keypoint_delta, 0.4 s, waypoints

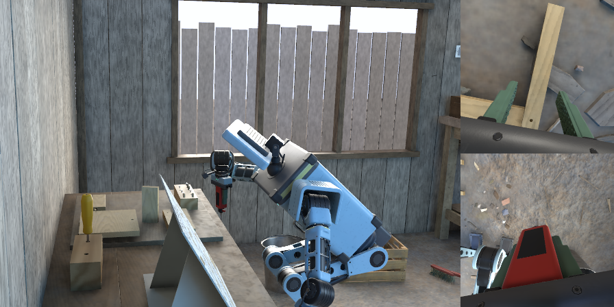R -23 774 2569, 1 100 2, -58 -1 81, 42. L 144 1358 2010, -5 97 25, 98 0 18, 56. Base. Camera 1405, 0 21 98, 100 -2 0

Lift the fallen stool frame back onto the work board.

R500499500493500509507500490 L499518505499501499499501499 B500500500
